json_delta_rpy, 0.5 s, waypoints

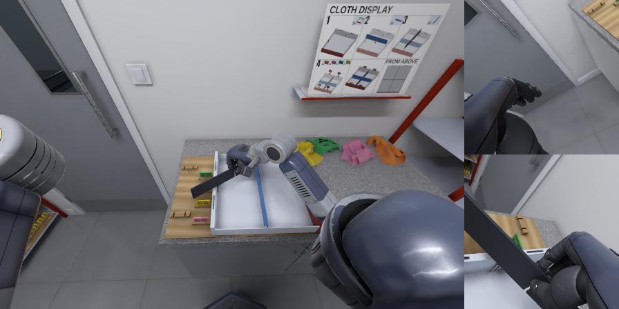R 479 -231 156, 15 6 -99, 91 38 16, 0, tips 17 39 123, 22 54 126, 3 50 125, -12 46 121, -28 49 109. L 357 383 263, -1 0 -100, -94 34 0, 96, tips 15 12 123, 21 -106 124, 4 -106 125, -13 -107 122, -28 -104 102. Base. Head -26 44. Camera 107 -37 645, 64 -32 -70, -44 -90 0

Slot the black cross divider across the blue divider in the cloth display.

{"right": {"position": {"x": -24.1, "y": -47.6, "z": 0.8}, "rotation": {"roll": -0.1, "pitch": 0.1, "yaw": -15.2}, "thumb": {"thumb_x": 0.0, "thumb_y": 31.0, "thumb_z": -16.0}, "index": {"index_x": -2.8, "index_y": -21.0, "index_z": -11.2}, "middle": {"middle_x": 1.6, "middle_y": -7.6, "middle_z": -4.0}, "ring": {"ring_x": 1.0, "ring_y": -4.0, "ring_z": -2.0}, "little": {"little_x": 0.1, "little_y": 0.0, "little_z": 0.0}}, "left": {"position": {"x": -0.2, "y": 0.2, "z": -0.1}}, "base": {"forward": 0.1, "left": 0.0, "turn_left": 0.0}}
